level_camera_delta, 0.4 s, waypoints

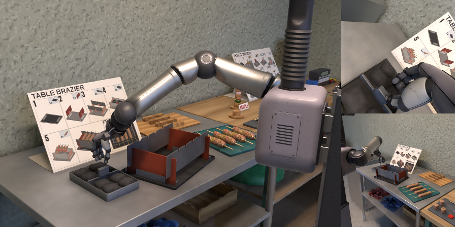R -215 548 1222, 0 100 0, -80 0 60, 23, tips 13 23 104, 18 58 105, 3 58 105, -10 58 102. Base. Camera 641, 1 30 95, 100 -2 0

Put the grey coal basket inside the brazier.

R500539499501500499502t499497501i500500501m500500501r500500500 B500500500
